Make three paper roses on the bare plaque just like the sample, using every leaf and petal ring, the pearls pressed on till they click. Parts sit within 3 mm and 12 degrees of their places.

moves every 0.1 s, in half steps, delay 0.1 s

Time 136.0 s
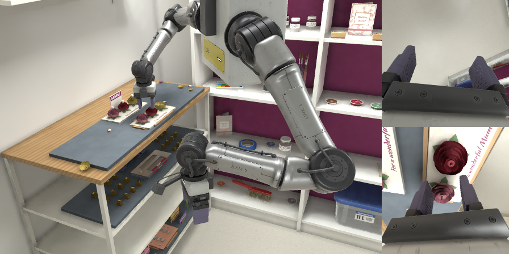C526 R440664632501600506600500492047e480583690 L495659446500600500474500597094e575623433

R447500395507512499500
R447500395507510499500
R447502395507510499500
R448502394507510499500
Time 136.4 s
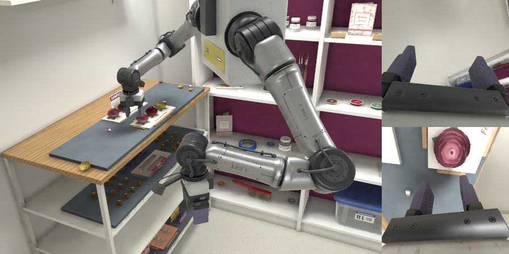C526 R429665610503599511599499484047e470608674 L495659446500600500474500597094e575623433

R448500394507510499500
R447500395507510499500
R447500395505512498500
R449500396505512498500e440526392
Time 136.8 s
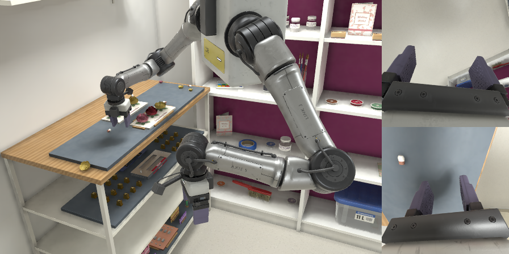C526 R418665589505599516597499476047e458620651 L495659446500600500474500597094e575623433

R450502394505510498500e432502394
R447500395507510499500e436494392
R447500395507510499500e439486389
R450502394505510498500e445480387
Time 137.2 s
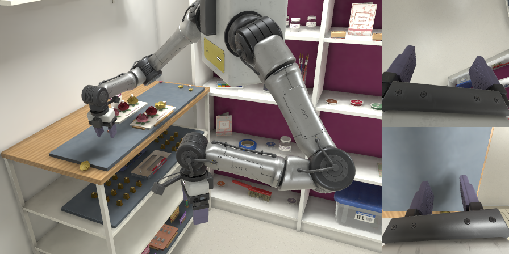C526 R407665567508598520595499469047e444620628 L495660446500600500474500597094e575623433

R447506395505510498500e453478383
R448514398505510498500e469482375
R453532405505510498500e483484373
R461548418503508499500
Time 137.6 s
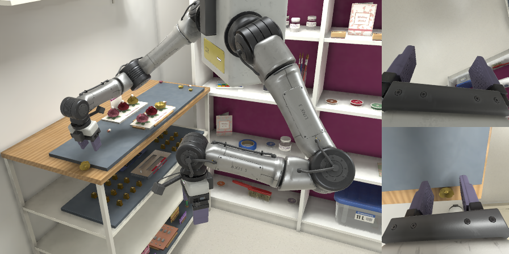C526 R396668546511597523593498462047e437616602 L495659446500600500474500597094e575623433

R473556446503506499500
R487550473
R496534494
R500514500499500502500
